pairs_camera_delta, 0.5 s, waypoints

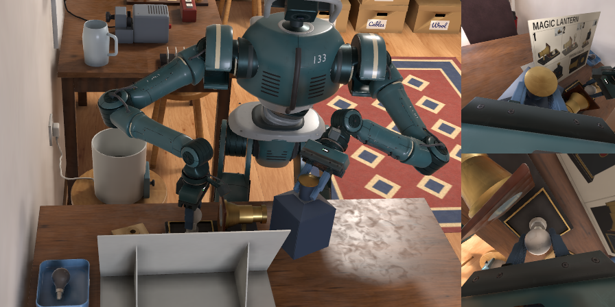R -99 169 1927, -8 82 56, -30 52 -80, 44. L 182 90 1793, -51 82 -26, -82 -38 43, 35. Base. Camera 1314, 8 -82 -56

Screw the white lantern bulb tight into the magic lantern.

R: position x=+3 y=+1 z=+0 rotation rx=-5.2 ry=+48.0 rz=+32.6 grip=-3 | L: position x=+0 y=+0 z=+0 rotation rx=+0.0 ry=+0.0 rz=+0.1 grip=-35 | base forward=+0 left=+0 turn_left=+0.0
